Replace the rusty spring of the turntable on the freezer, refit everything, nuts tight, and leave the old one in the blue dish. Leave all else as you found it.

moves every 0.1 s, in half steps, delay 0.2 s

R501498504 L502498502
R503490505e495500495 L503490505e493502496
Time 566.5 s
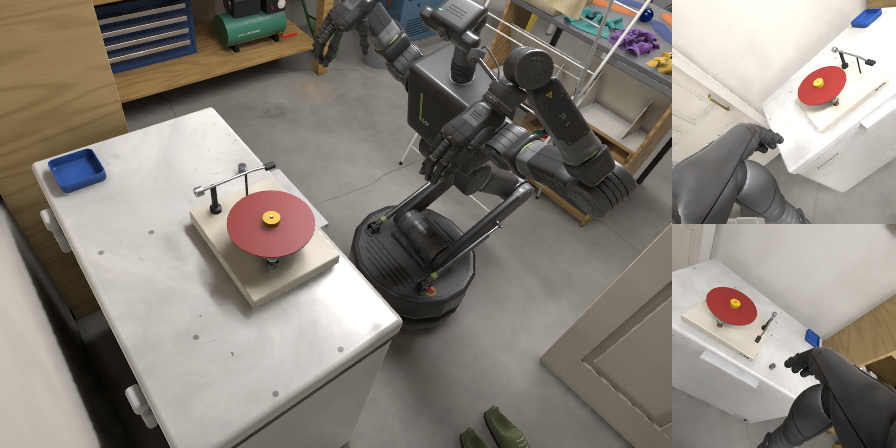C549 R520646507500600500416500445096t515488623i521606624m504606625r487607622l472604602e517632588 L572654428500600500584500555096t515512623i521394624m504394625r487393622l472396602e650655419

R505476505500500502500e491496488 L505474507500500502500e479498491
R507458506e491484486 L505456507498500502500e472488489
R506446508498500502500e495472485 L505446505e469476493
R505438505e499466485 L503438505e468470497
R499446504e503466488 L501446504500500500500e475468501
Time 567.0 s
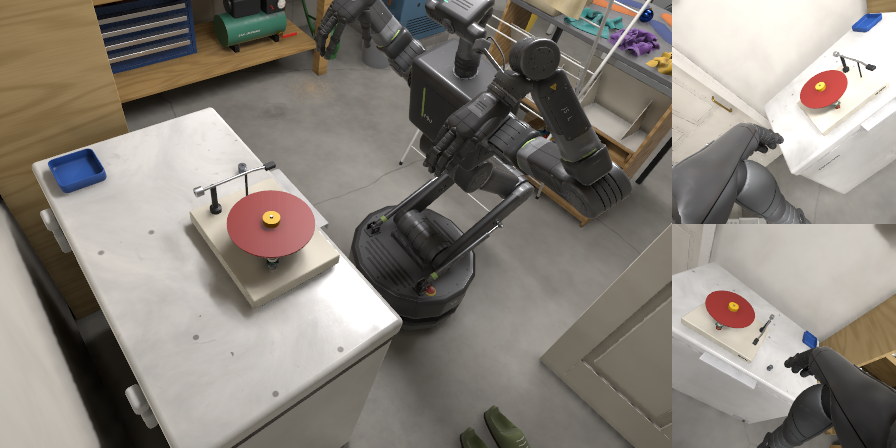C549 R521640507499600500416499445096t515488623i521606624m504606625r487607622l472604602e516631586 L573648428499600500584501555096t515512623i521394624m504394625r487393622l472396602e647654418

R498458502e504468493 L498456502e484472500
R498466502e503470497 L498464502e487474501
R498464500e503468497 L496464501e485474501
R498462502500500498500e503468497 L498462502e485474503
R498470502e499472496 L498468502500500498500e491474502
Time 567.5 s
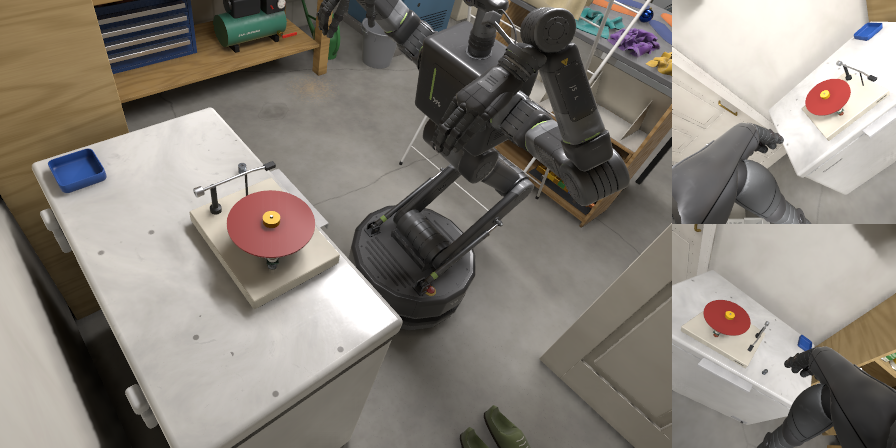C549 R521627507499600499416499446096t515488623i521606624m504606625r487607622l472604602e517620584 L573635428499600500584501555096t515512623i521394624m504394625r487393622l472396602e640644418

R494486501e495486497 L496486501e500482502
R496498499e495498497 Le502494500
R498502502
R502496502500500500500
hold
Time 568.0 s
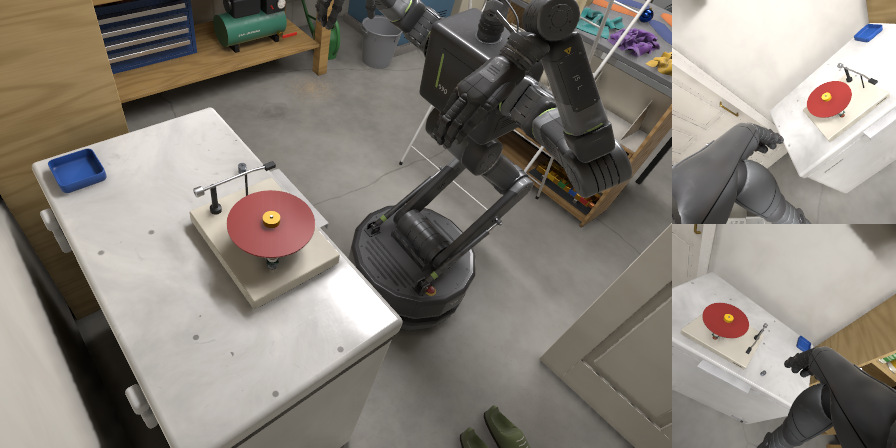C549 R520624507500600500416500445096t515488623i521606624m504606625r487607622l472604602e516617583 L572632428500600500584500555096t515512623i521394624m504394625r487393622l472396602e640641418

hold
B501500501
B507503503
B516507508
B526512513
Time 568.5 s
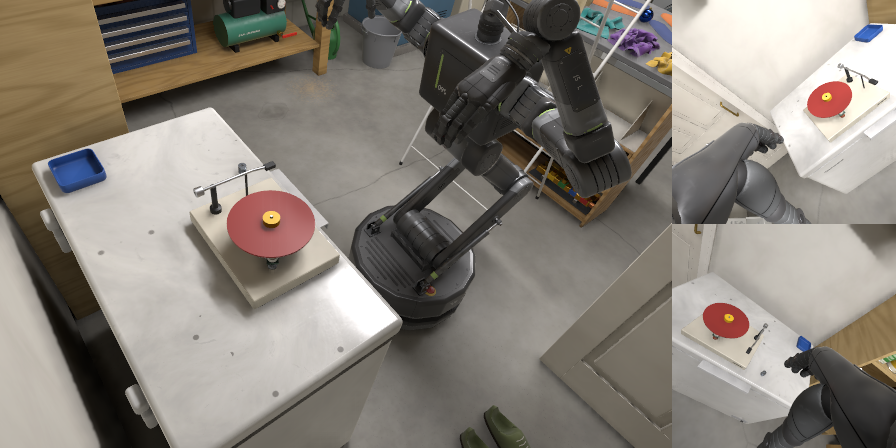C549 R521623507500600500416500445096t515488623i521606624m504606625r487607622l472604602e516617583 L573631428500600500584500555096t515512623i521394624m504394625r487393622l472396602e639641418

B535516518
R494502490 B543519522
B550522526
B554524528
B557526529
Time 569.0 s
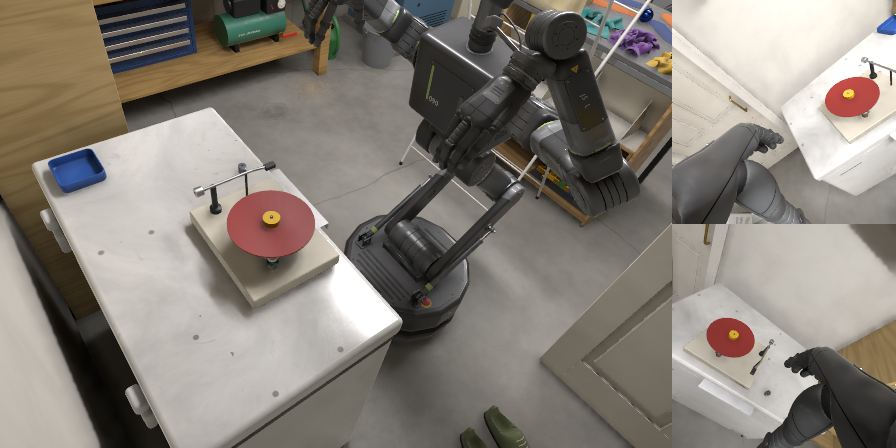C549 R512623480500600500421500439096t515488623i521606624m504606625r487607622l472604602e502617555 L569631405500600500579500561096t515512623i521394624m504394625r487393622l472396602e637641400

B558526529
B557526529
B555525528
B550523526
B544520523
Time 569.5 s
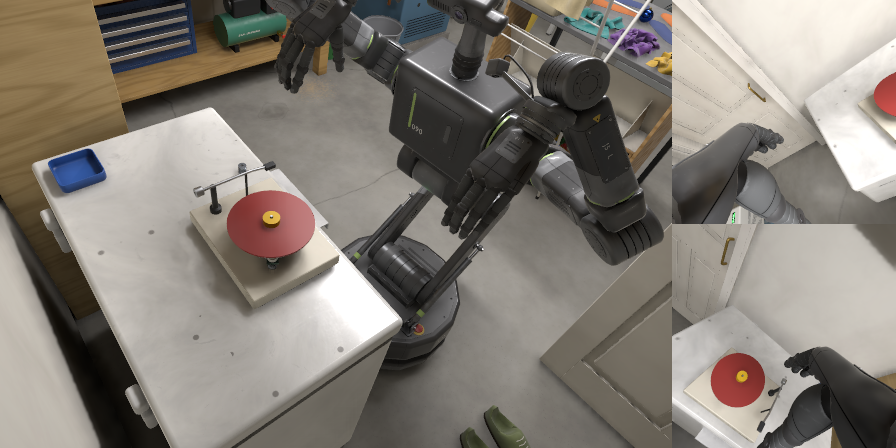C549 R503624442500600500427500432096t515488623i521606624m504606625r487607622l472604602e487617521 L568631374500600500573500569096t515512623i521394624m504394625r487393622l472396602e636641379

B537516519
B529512514
B519508510
B509504505
hold
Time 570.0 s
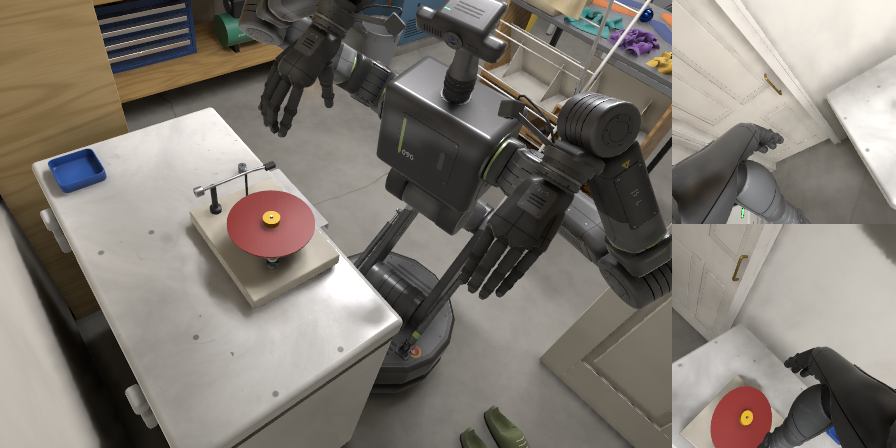C549 R499624413500600500432500426096t515488623i521606624m504606625r487607622l472604602e476617487 L569631350500600500567500574096t515512623i521394624m504394625r487393622l472396602e637641358

hold
hold
hold
hold
hold
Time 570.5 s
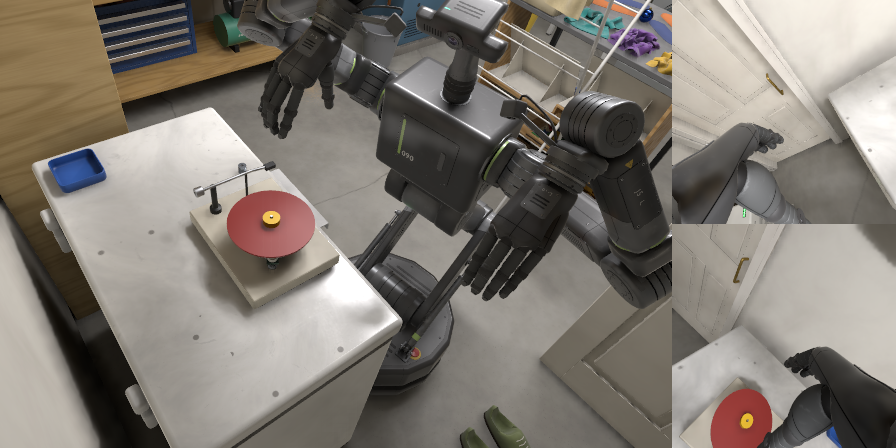C549 R499623413500600500433500426096t515488623i521606624m504606625r487607622l472604602e476617485 L570631350500600500567500574096t515512623i521394624m504394625r487393622l472396602e637641358

hold
hold
hold
hold
hold
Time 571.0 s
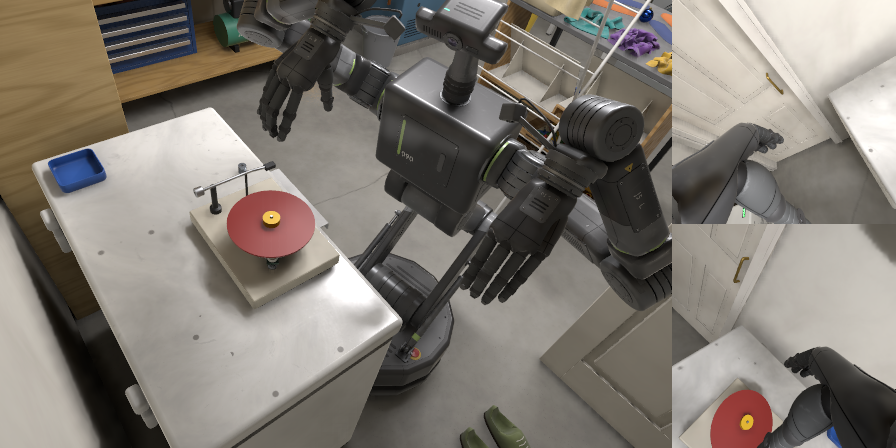C549 R499623413500600500433500426096t515488623i521606624m504606625r487607622l472604602e476617485 L569631350500600500567500574096t515512623i521394624m504394625r487393622l472396602e637641357

Lr500504501
Li501500500m501500500r500524499l501512505
Li502500500m502500500r501558481l504543504
Li502500500r502559455l507563480
Lr503538450l506550456
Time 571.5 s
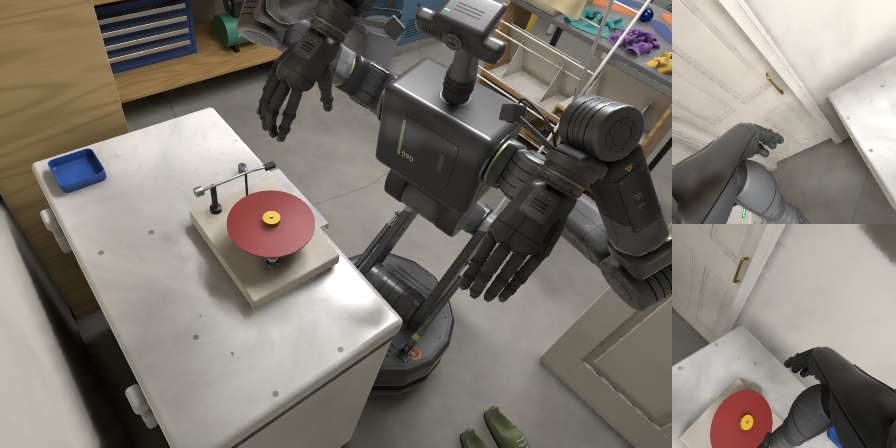C549 R499623413500600500433500426096t515488623i521606624m504606625r487607622l472604602e476617485 L569631350500600500567500574096t515512623i522395624m505394625r487410622l473403606e637641357

Lr502511468l503522458
Ll500502476
Ll500499494
Lr500499495l500499496
Rr500497501
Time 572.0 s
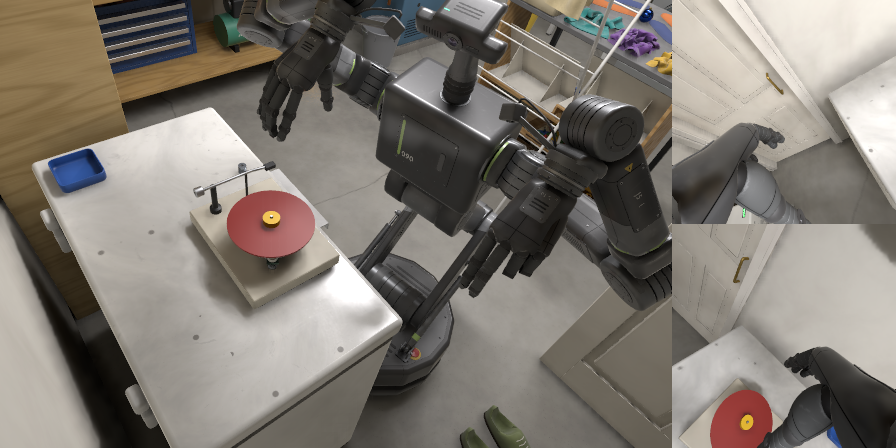C549 R499623413500600500433500426096t515488623i521606624m504606625r487607622l472604602e476617485 L569631350500600500567500574096t515512623i523394624m506394625r490461571l478462562e637641357

Ri501500500m501500500r500476499l501488505
Ri502500500m502500500r501442481l505457504
Ri502500500r502440455l507437480
Rr502462451l505450456
Rr501489468l503478458
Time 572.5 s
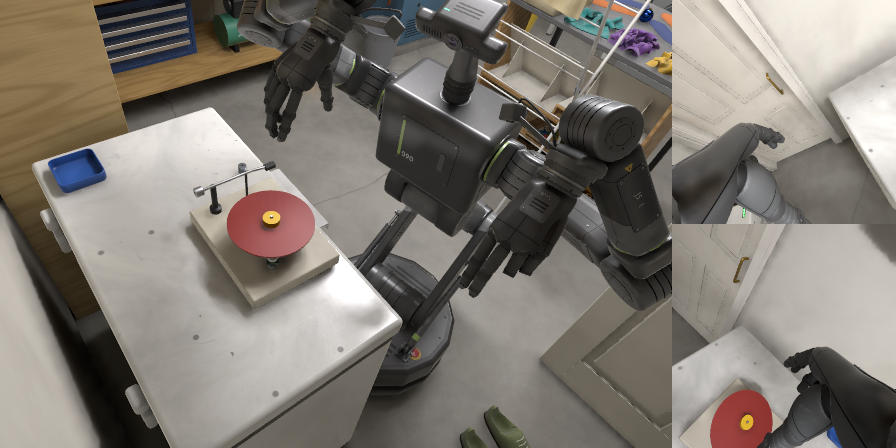C549 R499623413500600500433500426096t515488623i523605624m506606625r488550603l476560605e476617485 L569631350500600500567500574096t515512623i523394624m506394625r490460566l478461560e637641357

hold
Rr501500497l500502493
R499502506t500503501i501493501m500496500r501501495l500501496 L497502505502498500500t500496501i501507501m500504500
R491514512500502500500t500509501i501488501m500491500e491500521 L487512511512492501500t500491501i501512501m500509500e501498504
R479532522500504500500t500511501i500486501m500488500e486500544 L475528521524486501500t500489501i500514501m500512500e503492503
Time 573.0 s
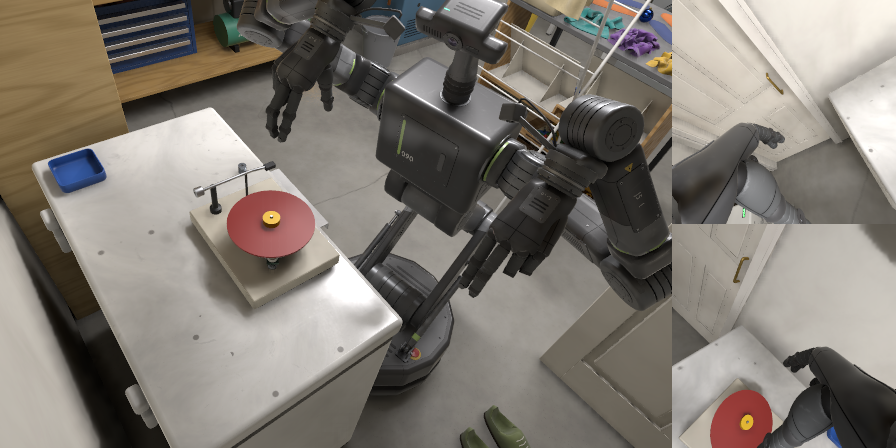C549 R499623413500600500433500426096t515488623i523605624m506606625r490539570l478539562e476617485 L569631350500600500567500574096t515512623i523395624m506394625r490460566l478461560e637641357

R465550535500506500500t500511500i500488500m500488500e480502569 L462544532538478503500t500487500i500512500m500512500e505488503
R457566544500508500500t500511500i500489500m500488500e475510581 L450560540549470503500t500488500i500511500m500512500e505490503
R452574547500508500500t500512500i500489500m500488500e471526573 L445568543554466504500t500487500i500511500m500512500e502496498
R452578547500510500500t500514500i500489500m501488500e465542562 L445570543554466504500t500486500i500511500m500512500e495514495
R452578547500510500500t500512500i500488500m501488500e466550558 L445572543556466505500t500488500i500512500m500512500e489528487
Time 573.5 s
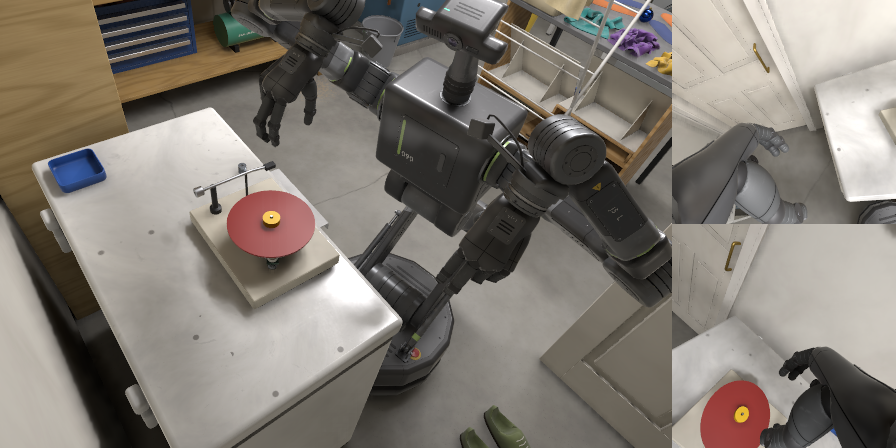C549 R492636420500600500429500429067t515504624i524585626m506588625r490540566l478539560e472618498 L560643357495595530553477582066t515494624i524415626m506412625r490460566l478461560e637639358

R452580547500510500500t500511500i500493500m500488500e471552557 L445574545556464505500t500490500i500507500m500512500
R452578547500510500500t500510500i500494500m500495500 L446574547556464505500t500492500i500506500m500505500
R452578547500510500500t500502500m500495500 L448576548556464505500t500498500i500504500m500505500
R455572543500510500500t500503500i500497500m500497500 L446576547558464505500t500497500i500503500
R462564539500508500500m500498500 L448576548556466505500t500496499i500503499m500503499
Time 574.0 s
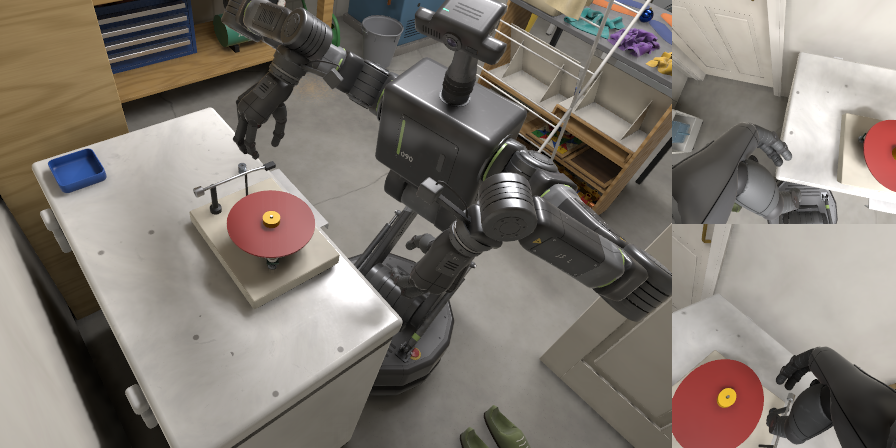C549 R479657431500600500423500436035t515522624i524571626m506573625r490540566l478539560e464630513 L545661370476569568529438573035t515478624i524429626m506427625r490460566l478461560e635646356

R471548530500506500500t501511498i499494499m500495499r500500498l500500498 L449576546556466505500t500501500i500500499m501501500
R481530520500504500500t500502500i500500499m500499500r499500500l500500499 L450574546554466504500t500497500i500501500m500502500
R494512509i500501500 L453572545552468504500t501489498i499505499m500506499r500500498l501500498
R499502504r500500501 L457570544550468505500t499500500i500499500m500501500r500500499l501500500
R502498500 L460568540548468505500t500502500m500498500r500500501
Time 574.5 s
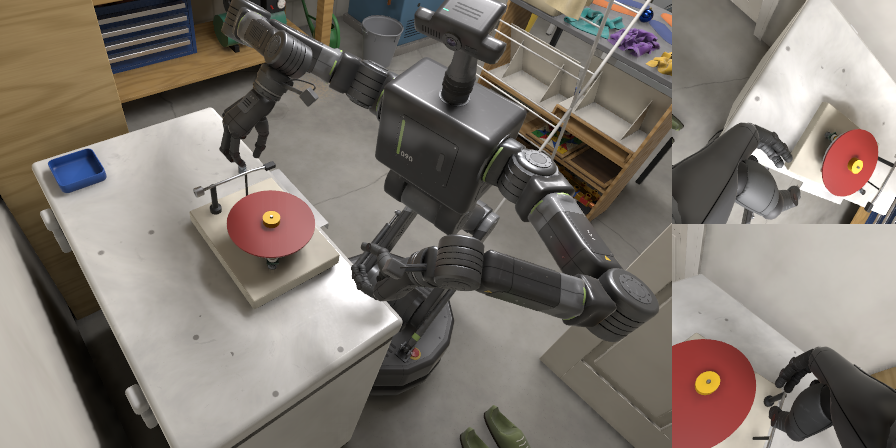C549 R471670439500600500420500440026t516527624i523567625m506568625r490540565l478539559e461641525 L530680383451529582514409540029t515476624i524432625m506431625r490460566l478461560e634660353

L462564539546470504500t499506501r500500501l500500501
L463560537544474504500i500499501
L468556534540476503500
L475546529532478503500
L483532523522484503500
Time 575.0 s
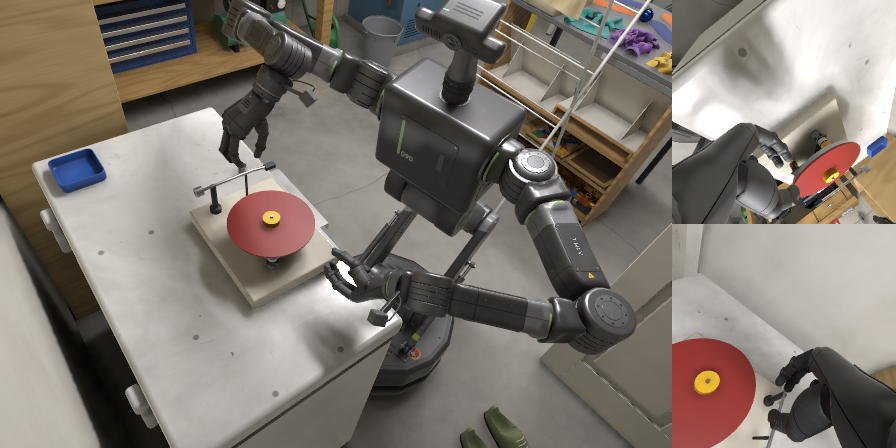C549 R471670439500600500420500440030t515524624i524569625m506569625r490540566l478539559e461641525 L517697393429490569512401498031t515476624i524431626m506430625r490460566l479461559e633677354

L491514510512492503500
hold
L502498500
hold
hold
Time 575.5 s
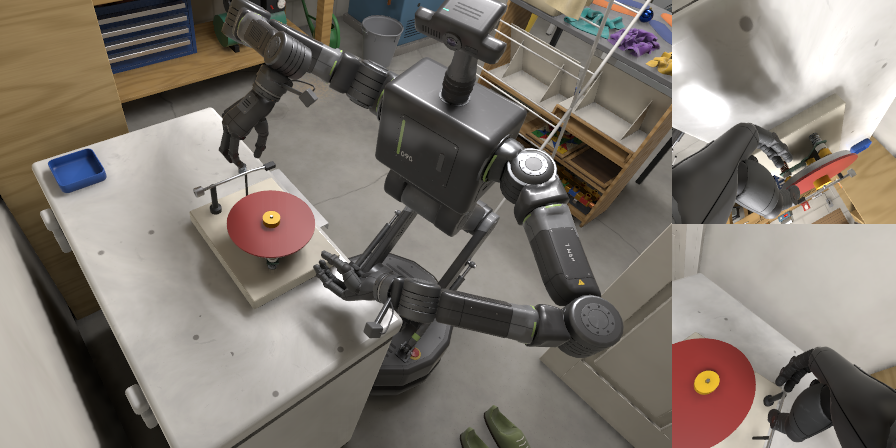C549 R471670439500600500420500440030t515524624i524569625m506569625r490540566l478539559e461641525 L515701396424482562514402489031t515476624i524431626m506430625r490460566l479461559e633682355

hold
hold
R503496503 L503496503
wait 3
L487498511
L473500520
L460500532
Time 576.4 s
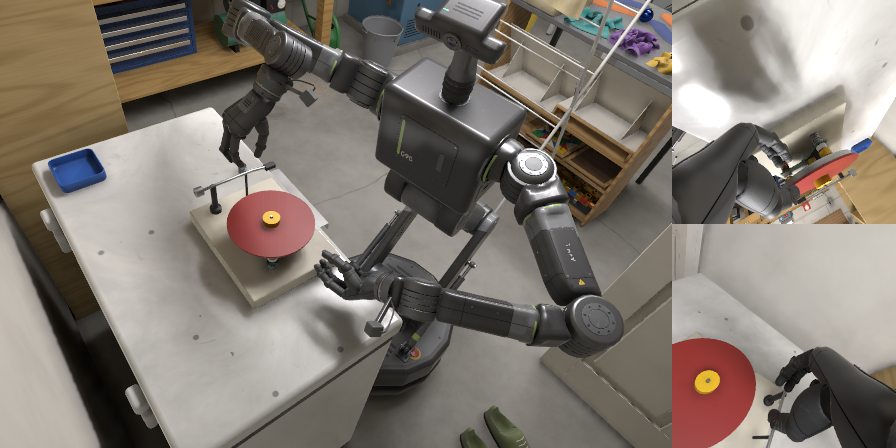C549 R471670439500600500420500440030t515524624i524569625m506569625r490540566l478539559e461641525 L515701396424482562514402489031t515476624i524431626m506430625r490460566l479461559e633681355

L455500537498500498500e442488495
L454498539e439486496
L457498537500500500500e443490499
L464500533503500503500
L472498524505500505500
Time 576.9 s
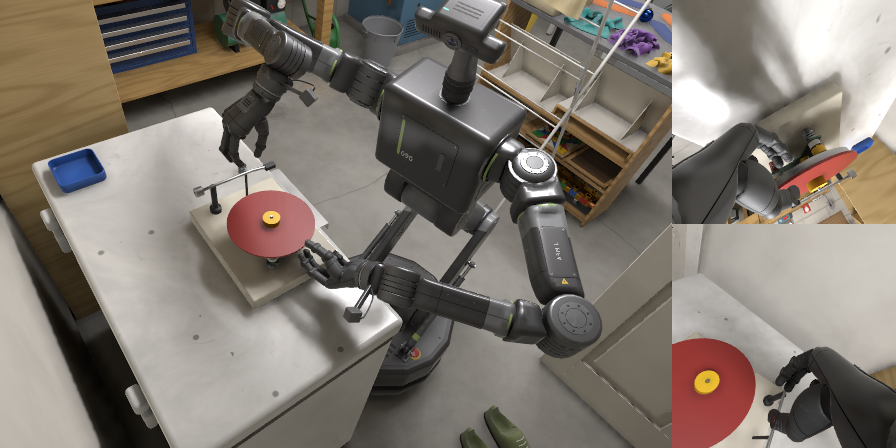C549 R471670439500600500420500440030t515524624i524569625m506569625r490540566l478539559e461641525 L504701404424483563513401489031t515476624i524431626m506430625r490460566l479461559e618680353

L479500520506498508500
L484500515506498510500
L491500510505500507500
hold
hold
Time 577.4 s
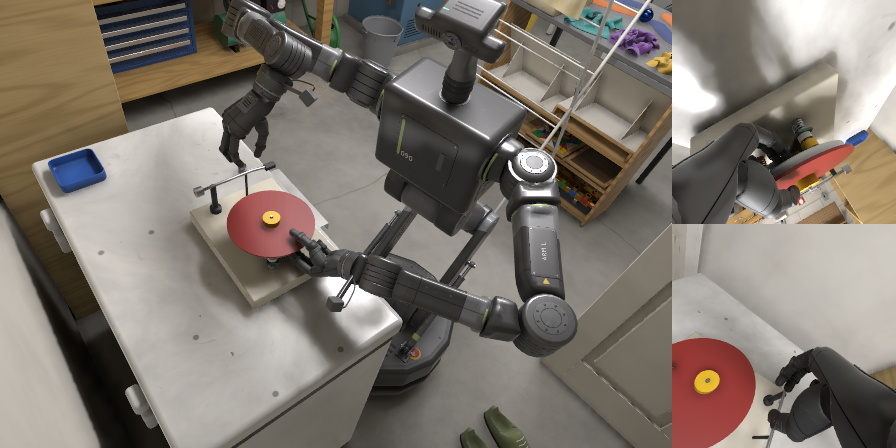C549 R471670439500600500420500440030t515524624i524569625m506569625r490540566l478539559e461641525 L497701410425477562518403485031t515476624i524431626m506430625r490460566l479461559e612683354

hold
Lt500495500i500506500m500504500
hold
Lt500495500i500506499m500504500
Lt500496500i500506499m500504500
Lt500496500i500505500m500504500
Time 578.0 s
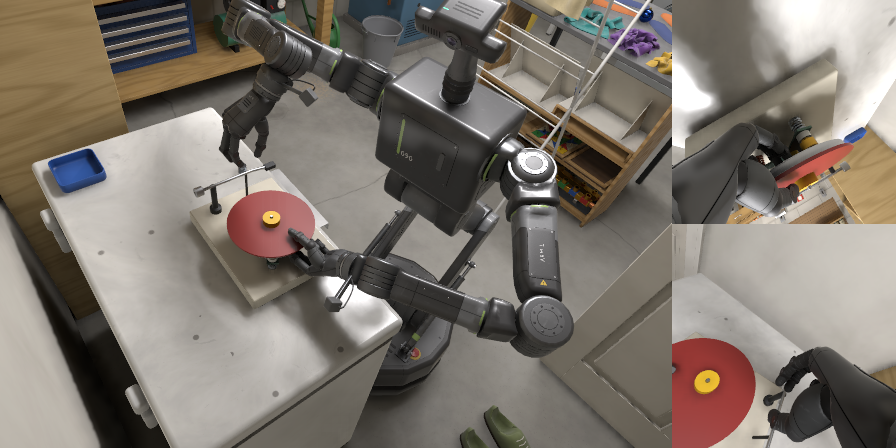C549 R471670439500600500420500440030t515524624i524569625m506569625r490540566l478539559e461641525 L497701410425475562519403484024t515473624i524435626m506433625r490460566l479461559e612684355

Lt500496500i500499500m500504500
Lt500496500m500504500
L502496500t500501500m500505500
Lt501494498i499505499m500502499
Lt502477492i498513497m500510495r500500498l500500498
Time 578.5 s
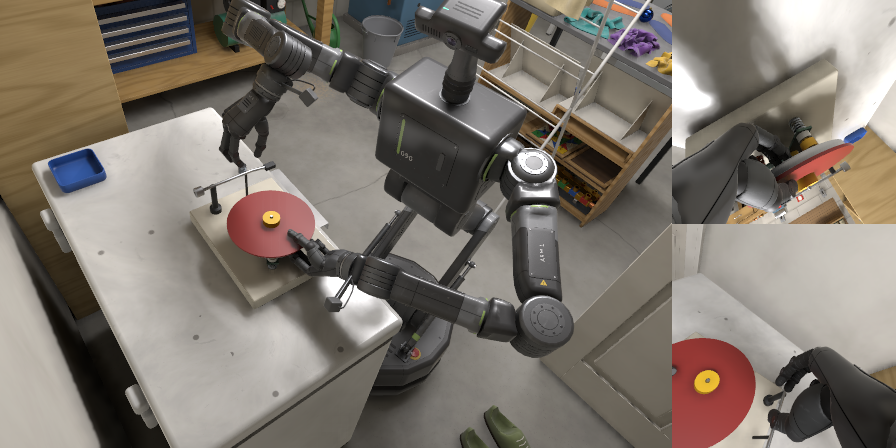C549 R471670439500600500420500440030t515524624i524569625m506569625r490540566l478539559e461641525 L497701410425475562519403484015t515468625i524437625m506438626r490460566l479461559e612684355

Lt505460480i497521492m499518490r500500497l500500497
Lt508451468i496527487m498525485l501500497
Lr500500497l501499497
Lt508452468i495528486m498526485r500500497
Lr500500497l500500498
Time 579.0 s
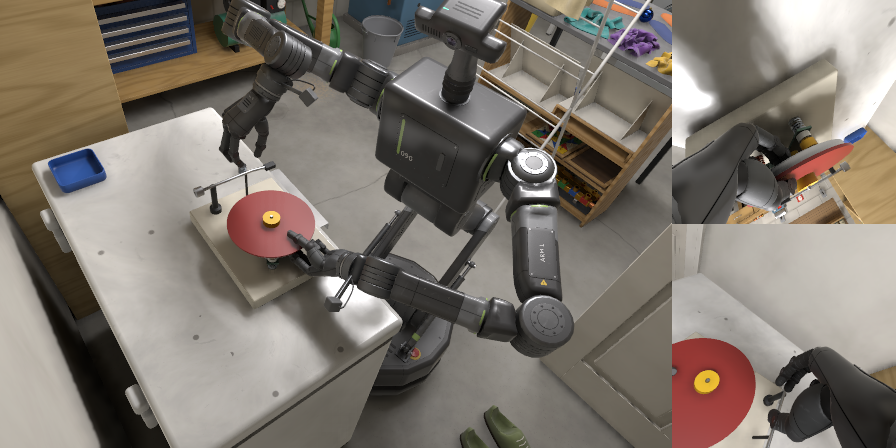C549 R471670439500600500420500440030t515524624i524569625m506569625r490540566l478539559e461641525 L497701410425476562519403484011t515465624i524440625m507439625r490460563l479461557e612684355

Lr500500497l500500498
Ll500500498
Lr500499497l500499498
Ll500499498
hold
